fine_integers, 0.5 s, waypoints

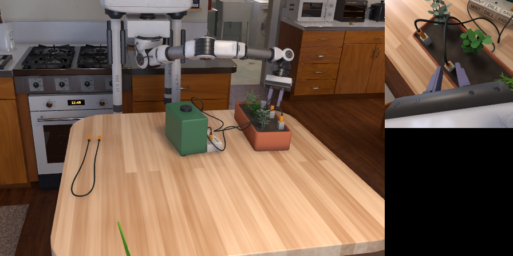R 617 504 134, 48 -32 -82, -54 -84 1, 31. Base. Camera 2189 -178 737, -90 19 -40, 19 98 4
61744,50422,13446,27197,-7882,8558,3137,0,0,0

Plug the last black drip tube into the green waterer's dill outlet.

57978,53036,23448,28548,-8360,5391,3137,-4,-1,1
